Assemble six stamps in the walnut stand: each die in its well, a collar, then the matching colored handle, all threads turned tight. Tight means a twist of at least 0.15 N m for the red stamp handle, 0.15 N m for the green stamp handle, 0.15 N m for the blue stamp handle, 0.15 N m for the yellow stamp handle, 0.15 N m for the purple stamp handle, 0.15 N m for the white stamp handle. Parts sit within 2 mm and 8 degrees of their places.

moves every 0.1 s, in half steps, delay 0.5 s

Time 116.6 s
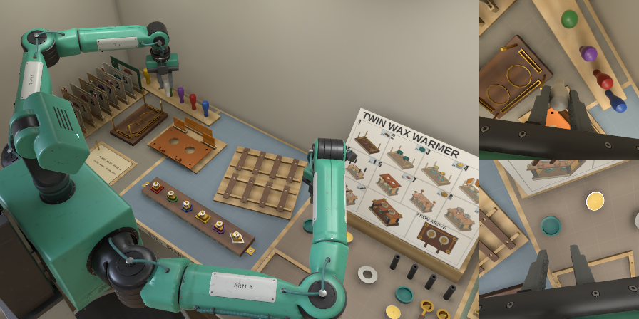C546 R553754452500600500570500429032e538718361 L431756586500600501599500516025e341691561

L539498408500464500500e552474491
L538498409500464500500e555476490
L537498411498464499500e558478488
L538498409498464499500e560478484
L537500409498464499500e565476480
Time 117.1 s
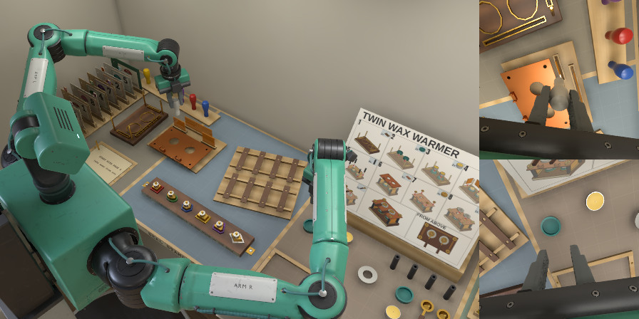C546 R553754452500600500570500429032e538718361 L442756559500600500587500549025e351685560

L537498409498464499500
L538496409498464499500
L538498409500464500500
L538500409500464500500e574474462
L537498409498464499500e572474457
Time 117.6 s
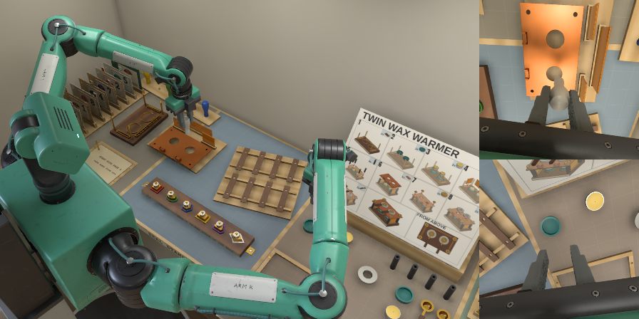C546 R553754452500600500570500429032e538718361 L453756535499600500565500576025e367678555

L538498407498464499500
L538498407498464499500
L540498406499464497500
L539498403500464500500
L539498403500464500500e572482432
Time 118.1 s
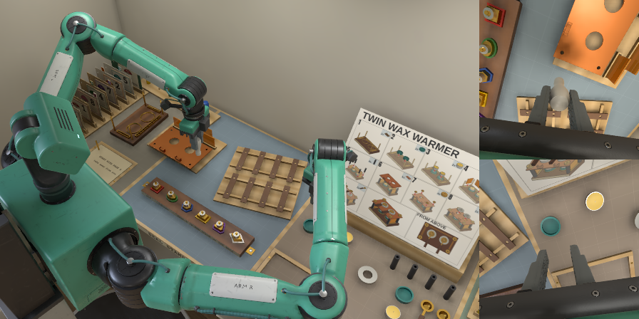C546 R554754452500600500570500429032e538718361 L464756509499600500536500593025e386670545

L540498401498466499500e568484427
L539498403498468499500
L539500403498466499500
L539502403501468498500
L538508407500470500500
